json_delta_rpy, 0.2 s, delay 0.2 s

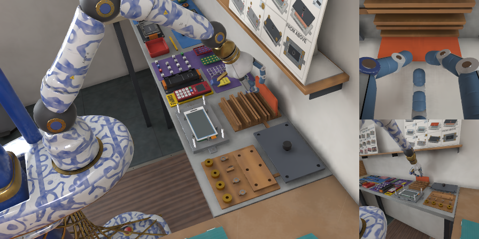R 659 -38 952, 48 -7 -88, 54 81 23, 21, tips 0 -19 147, 16 9 146, -16 9 147. Base. Camera 189 -841 1695, 18 72 -68, 91 -38 -17

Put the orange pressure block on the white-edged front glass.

{"arm": {"position": {"x": 4.1, "y": -0.5, "z": -3.0}}}
